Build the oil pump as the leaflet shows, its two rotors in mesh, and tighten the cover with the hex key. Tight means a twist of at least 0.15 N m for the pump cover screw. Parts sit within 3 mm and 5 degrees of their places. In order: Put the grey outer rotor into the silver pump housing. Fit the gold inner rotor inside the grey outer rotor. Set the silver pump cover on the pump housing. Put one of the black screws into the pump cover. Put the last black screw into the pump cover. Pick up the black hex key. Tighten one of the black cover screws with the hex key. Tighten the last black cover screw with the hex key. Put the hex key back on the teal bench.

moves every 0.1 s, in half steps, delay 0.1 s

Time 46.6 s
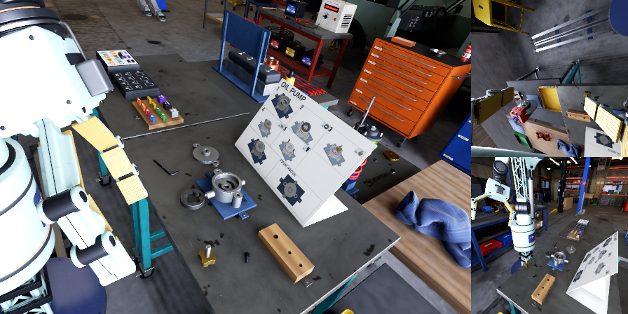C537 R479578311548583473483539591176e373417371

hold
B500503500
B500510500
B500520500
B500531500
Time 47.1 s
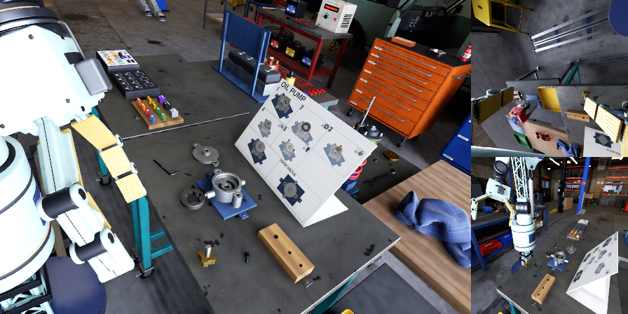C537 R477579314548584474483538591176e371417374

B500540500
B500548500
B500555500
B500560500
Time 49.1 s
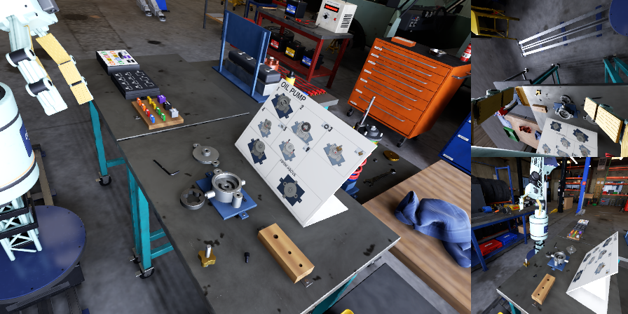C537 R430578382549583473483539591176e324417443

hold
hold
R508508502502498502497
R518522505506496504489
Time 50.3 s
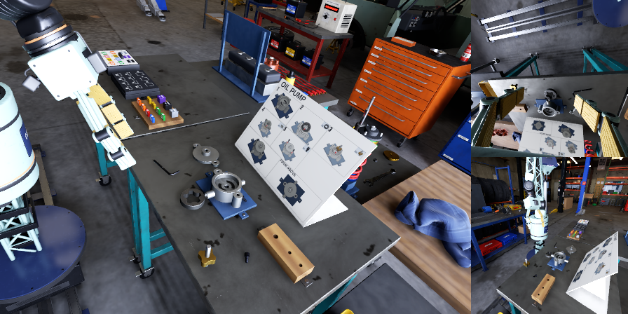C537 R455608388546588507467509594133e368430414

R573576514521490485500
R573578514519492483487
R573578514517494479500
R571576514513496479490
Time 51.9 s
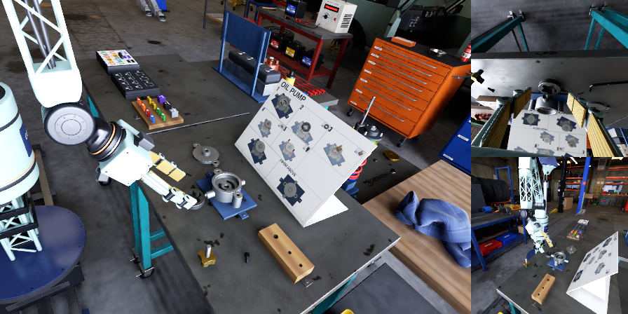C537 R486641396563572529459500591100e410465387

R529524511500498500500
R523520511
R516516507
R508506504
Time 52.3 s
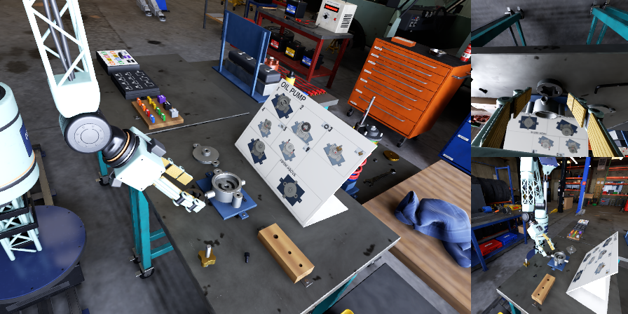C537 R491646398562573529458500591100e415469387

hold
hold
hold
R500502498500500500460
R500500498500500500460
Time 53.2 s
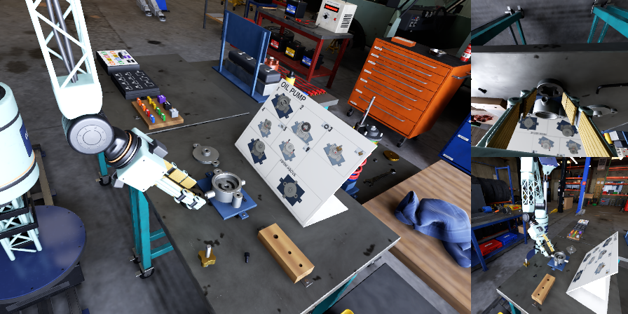C537 R492646398563572529458500591071e416470387

R500500500500500500490
R500500500500500500490
R496496498500500500490
R490490495
R484472493
R482448493
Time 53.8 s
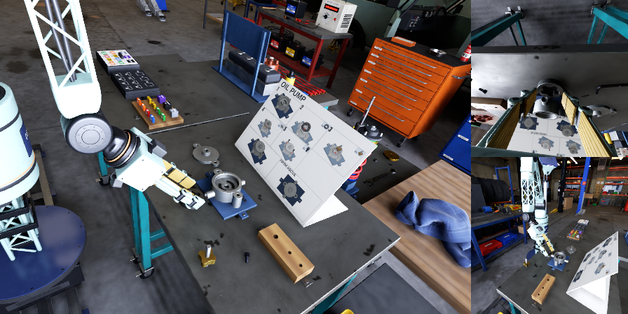C537 R490645397563572529458500591071e413468387

R494430498502498500500
R514426509502492498500
R545444522504484496500
R574466532506478494500
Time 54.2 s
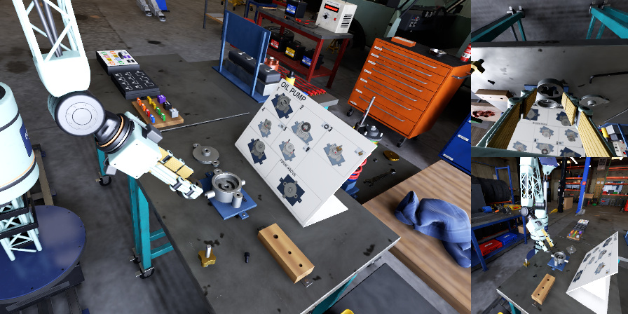C537 R491631398562572532455500589071e406459392

R590486537506474492500
R590492539505472490500
R578494534505476490500
R559502527504482492500
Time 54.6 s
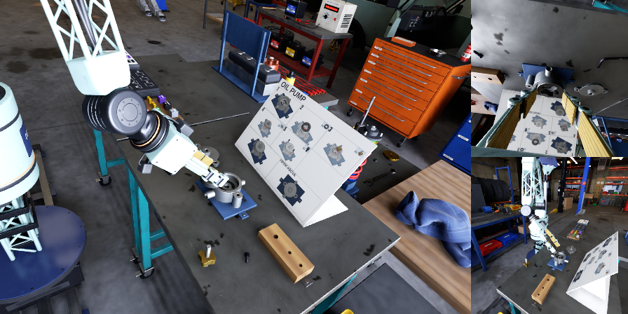C537 R509628406556569546438498578071e415466393

R539510518502490492500
R516518509
R506516502
hold
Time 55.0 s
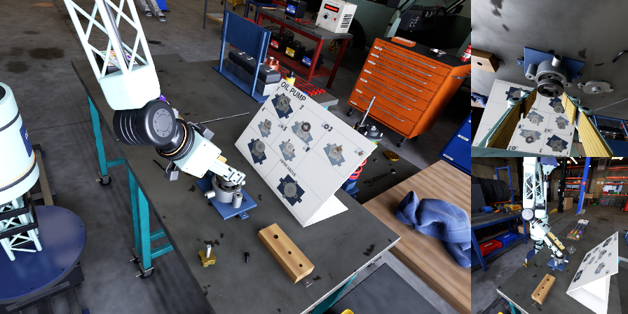C537 R516631409555567550433500574071e420471393

hold
hold
R500504500
R500510500500498498500
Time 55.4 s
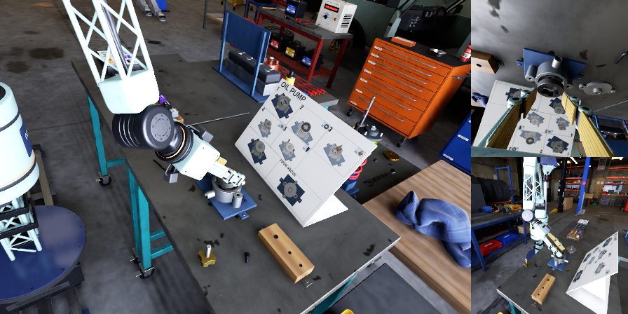C537 R516631409555566550433500574071e420471392

R498512498
R496506496
R496502496
R496502496
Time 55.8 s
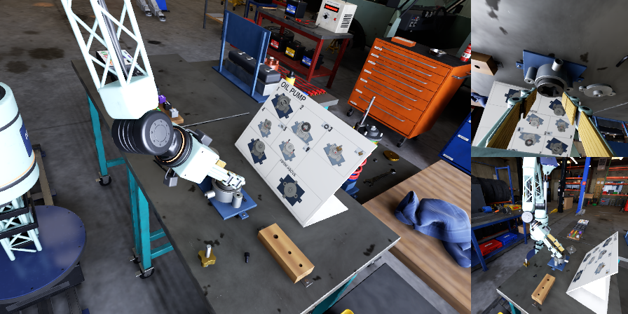C537 R515633408556566551432501574071e421473391

R498504498500500502500
R500504500498500504500
R502506502494500506500
R502504502492500506500
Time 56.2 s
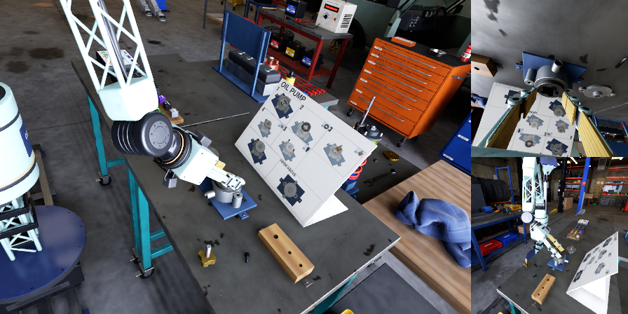C537 R515635408553568550432499573071e421473392

R502502502492502504500
R502500502494502506500
hold
hold
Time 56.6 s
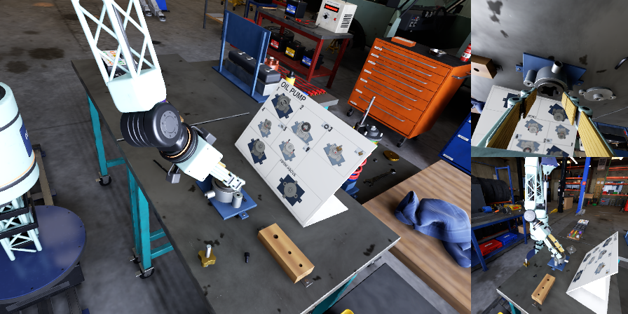C537 R516635408551572547433500574071e421471395

hold
hold
R500500500500498500515
hold
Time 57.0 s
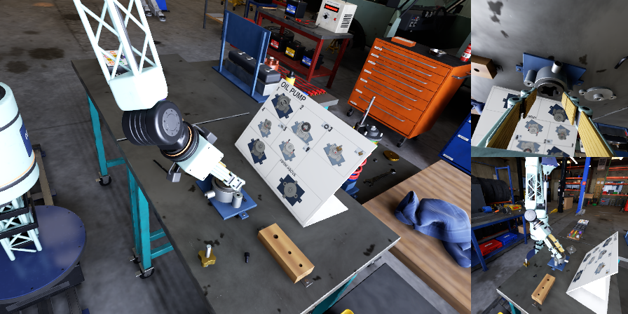C537 R516635408551572547433500574070e421471395

R500500500500500500500
hold
hold
hold
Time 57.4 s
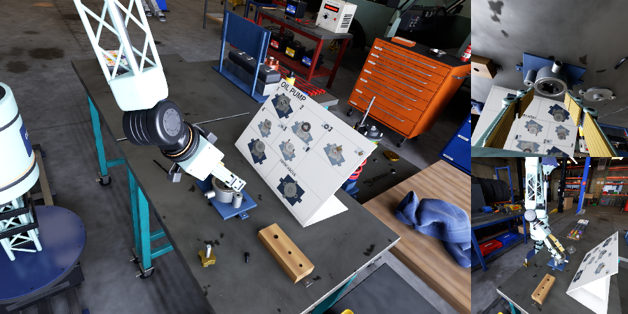C537 R516635408551572547432500574086e421471395

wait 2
R494490496
R487480489
R479468473500504500500
R474466457502510500491
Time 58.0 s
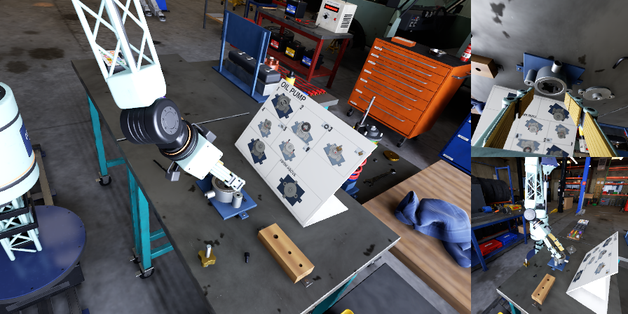C537 R514632407551572546433500574086e418468394

R473472433502520500500
R474486413502528500483
R475496401502534500500
R473496397502536500485
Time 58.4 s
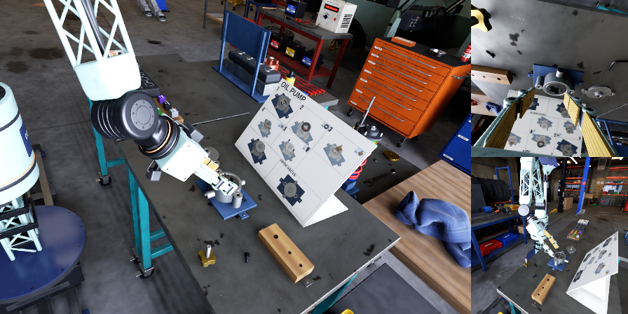C537 R508628392559571539446499584070e409464388

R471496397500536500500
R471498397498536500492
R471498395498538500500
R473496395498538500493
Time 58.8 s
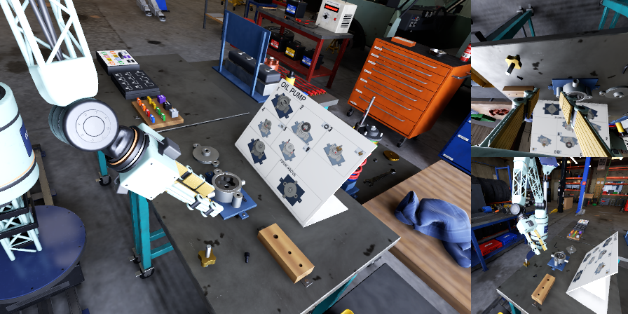C537 R502627370567570523469498595053e402462381

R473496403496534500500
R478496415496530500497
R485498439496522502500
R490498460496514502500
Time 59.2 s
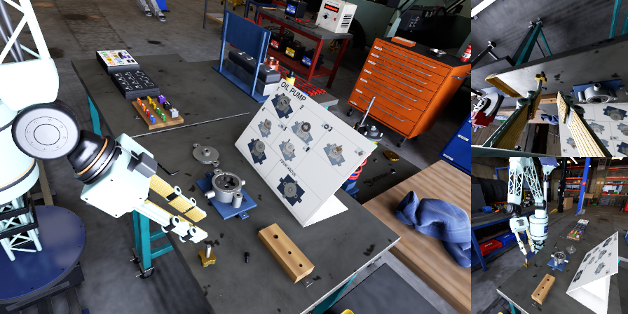C537 R497626351571570507491499600044e397461377

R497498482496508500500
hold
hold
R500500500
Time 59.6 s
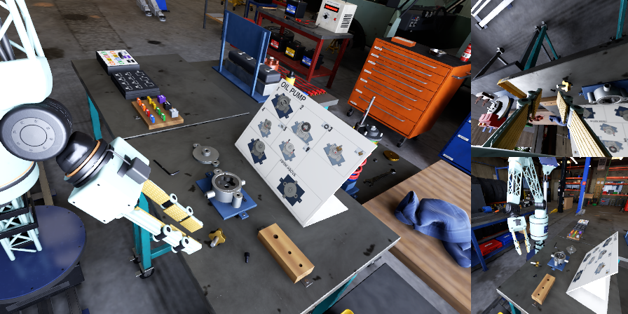C537 R496626347571570503495500600044e397460378

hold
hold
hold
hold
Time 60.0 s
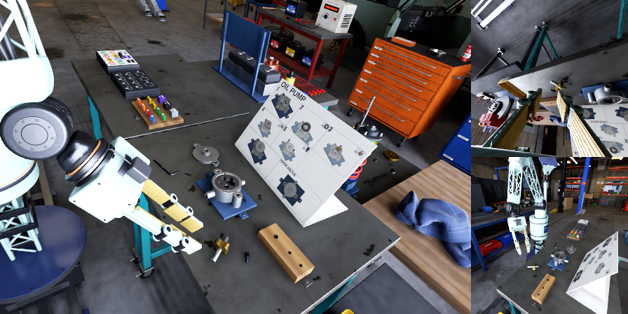C537 R496626347571570503496500600044e397460378

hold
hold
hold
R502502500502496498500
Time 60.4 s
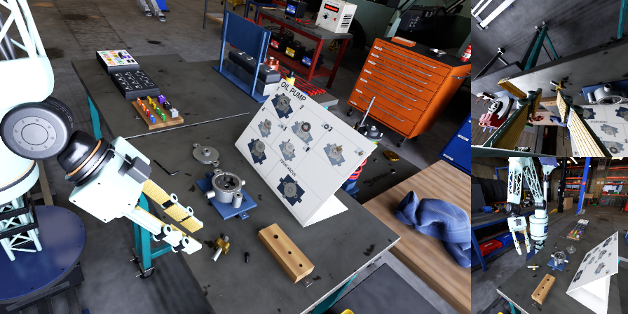C537 R496626347571571503496500600044e397460378

R506504498502490496500
R510508493504482494500
R516510493506474492500
R515512489505468490500
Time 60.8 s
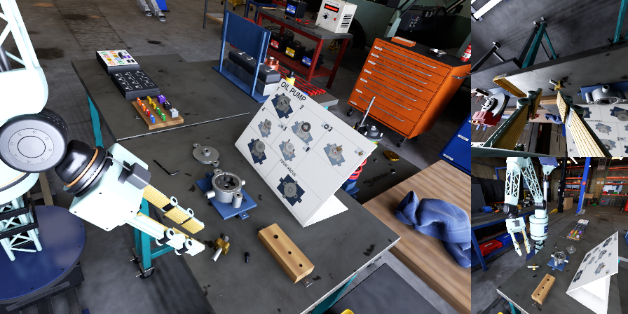C537 R498627346572568513484499599044e398465371

R515514489505464488500
R516512491505462488500
R515514489505462490500
R516514491504462492500
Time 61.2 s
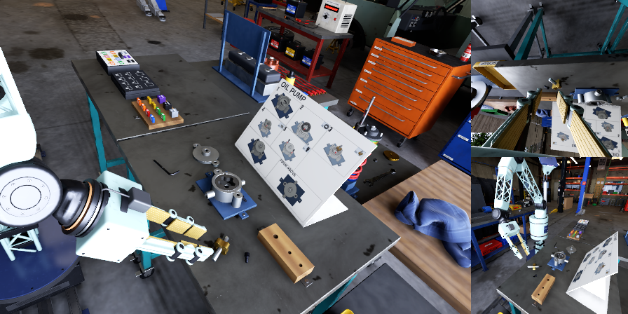C537 R501630344570562534458498591044e400476359

R513514489502462494500
R514512493500462496500
R514512491498462498500
R514512491496464498500
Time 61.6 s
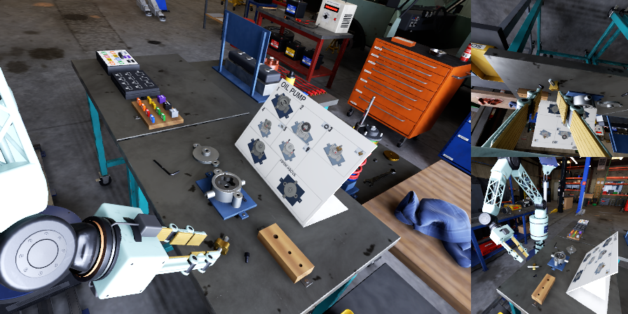C537 R504633342559561552434499575044e404488351

R512512491494464500500
R512512493492464502500
R512510493490466505500
R512512495490468507500
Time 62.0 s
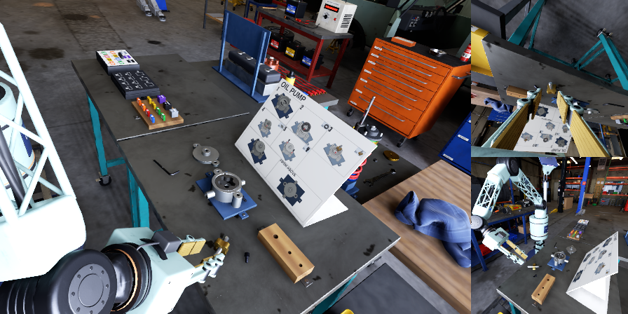C537 R506635341542566563417500555044e411498349

R510508495490472505500
R508508496492480504500
R504504498494488502500
R502502498
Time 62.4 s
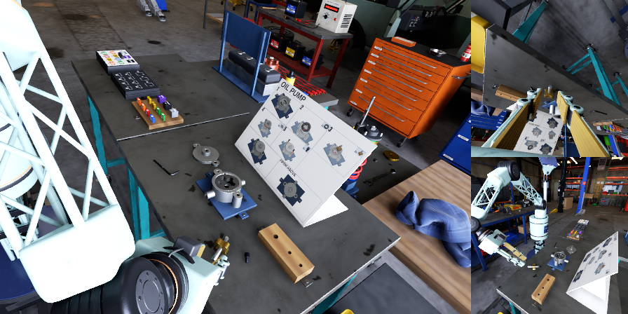C537 R508637340529571565409500540044e417504349

hold
hold
hold
R502508508
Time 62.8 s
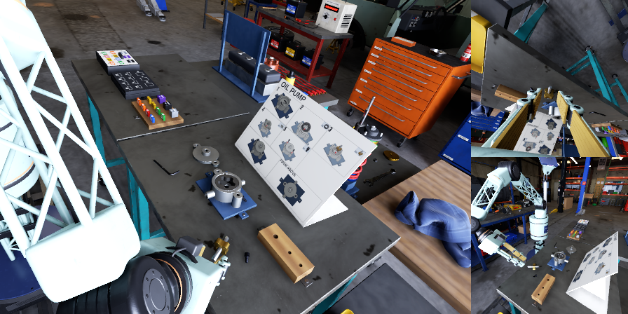C537 R508637340529571564409500540044e417504349

R507518516
R511528527
R512534531
R512532531
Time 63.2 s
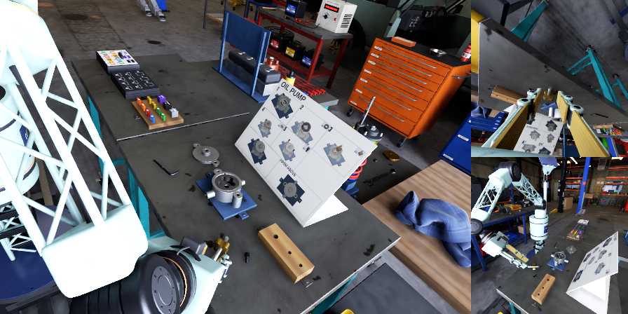C537 R510642344529571565409500540044e419506351

R511528525
R509520518
R505514512
R502506506
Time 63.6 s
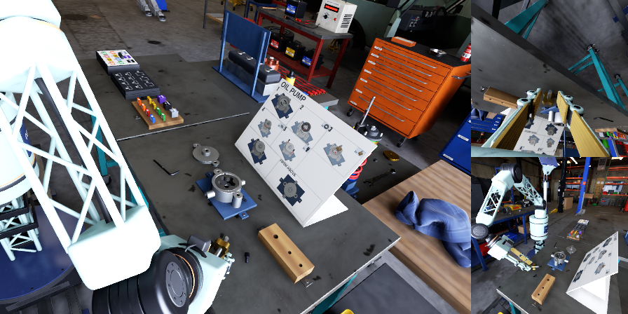C537 R512647349529571565409500540044e422508352

R500502502
hold
hold
R500500500500500500460
R500500500500500500460
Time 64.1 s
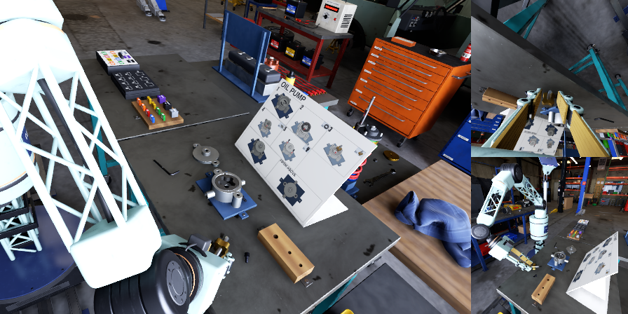C537 R512647349529571564409500541042e422508352

R500500500500500500460
R500500500500500500471
hold
hold
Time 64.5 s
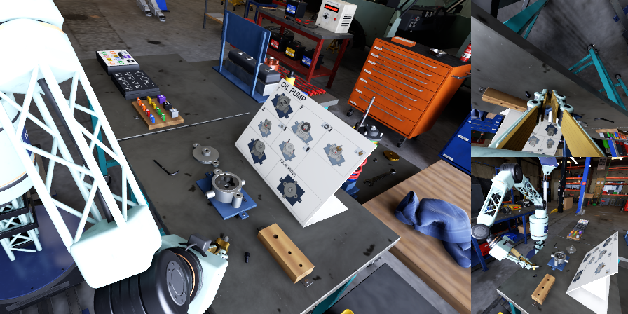C537 R512647349529571564409500541011e422508352

R500498500
R500488500
R500472500
R500448500
R500430502
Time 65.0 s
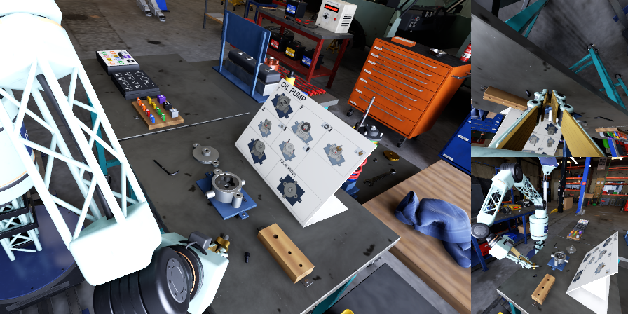C537 R512644349529571564409500541011e420504354

R501420510496500496500
R503422522490500491500
R502446540481500485500
R503474550473500481500
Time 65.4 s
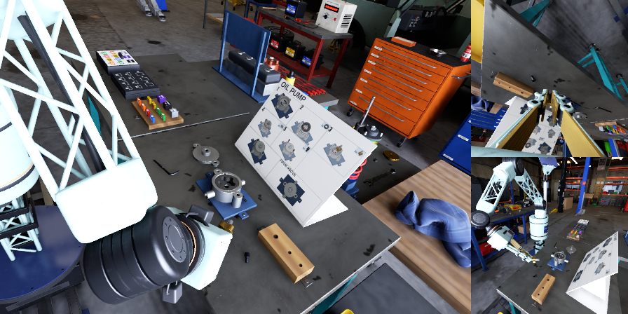C537 R512628352533573560409507541011e415488362

R503492554469498484500
R501492550467498486500
R502492548465496488500
R502492548465494490500
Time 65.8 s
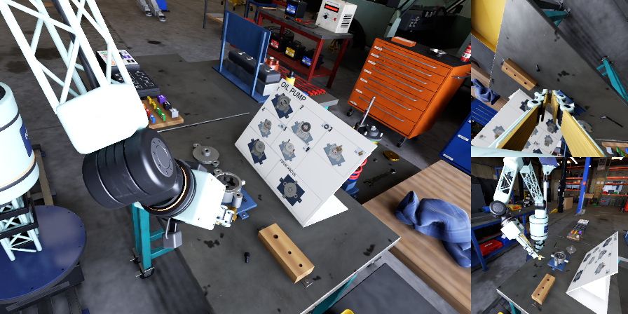C537 R513626363543579543412529537011e411471378

R502492546464492492500
R502492544464490494500
R500492544466488496500
R500492544466488498500
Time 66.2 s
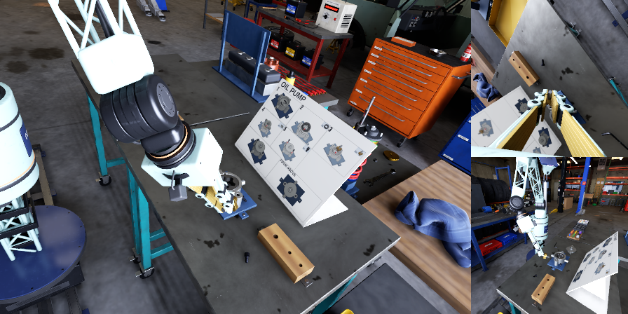C537 R513625372547585523412543522011e409460393

R502494544466488498500
R502494542466488498500
R502494540466488500500
R500494542466488502500
